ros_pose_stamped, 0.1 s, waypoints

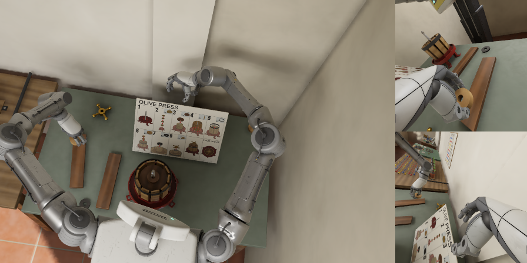R 711 -17 372, -18 13 -97, 60 80 0, 62, tips 12 12 134, 26 90 135, 6 90 135, -11 43 71. L 556 425 91, 0 0 -100, 48 88 0, 45, tips 14 -20 134, 26 -80 135, 7 -83 135, -11 -47 60. Base. Camera -123 -39 1769, 43 -5 -90, 11 -99 11
right_pose: {position: {x: 0.7114, y: -0.0167, z: 0.3722}, orientation: {x: -0.313, y: -0.943, z: -0.034, w: 0.107}}
right_gripper: {position: 0.0624}
right_thumb: {thumb_x: 0.0122, thumb_y: 0.0115, thumb_z: 0.1337}
right_index: {index_x: 0.0260, index_y: 0.0902, index_z: 0.1349}
right_middle: {middle_x: 0.0065, middle_y: 0.0901, middle_z: 0.1347}
right_ring: {ring_x: -0.0107, ring_y: 0.0430, ring_z: 0.0712}
left_pose: {position: {x: 0.5561, y: 0.4253, z: 0.0909}, orientation: {x: 0.250, y: 0.968, z: -0.001, w: 0.000}}
left_gripper: {position: 0.0446}
left_thumb: {thumb_x: 0.0136, thumb_y: -0.0204, thumb_z: 0.1338}
left_index: {index_x: 0.0261, index_y: -0.0795, index_z: 0.1351}
left_middle: {middle_x: 0.0066, middle_y: -0.0827, middle_z: 0.1355}
left_ring: {ring_x: -0.0107, ring_y: -0.0470, ring_z: 0.0600}
base: {forward: 0.0000, left: 0.0000, turn_left: 0.000}

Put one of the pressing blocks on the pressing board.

right_pose: {position: {x: 0.7117, y: -0.0168, z: 0.3717}, orientation: {x: -0.310, y: -0.944, z: -0.033, w: 0.106}}
right_gripper: {position: 0.0623}
right_thumb: {thumb_x: 0.0125, thumb_y: 0.0114, thumb_z: 0.1337}
right_index: {index_x: 0.0261, index_y: 0.0903, index_z: 0.1349}
right_middle: {middle_x: 0.0065, middle_y: 0.0903, middle_z: 0.1347}
right_ring: {ring_x: -0.0107, ring_y: 0.0430, ring_z: 0.0713}
left_pose: {position: {x: 0.5403, y: 0.3769, z: 0.1218}, orientation: {x: 0.310, y: 0.951, z: -0.002, w: 0.000}}
left_gripper: {position: 0.0296}
left_thumb: {thumb_x: 0.0131, thumb_y: -0.0464, thumb_z: 0.1269}
left_index: {index_x: 0.0239, index_y: -0.0674, index_z: 0.1329}
left_middle: {middle_x: 0.0064, middle_y: -0.0674, middle_z: 0.1313}
left_ring: {ring_x: -0.0107, ring_y: -0.0463, ring_z: 0.0602}
base: {forward: 0.0004, left: -0.0004, turn_left: 0.001}
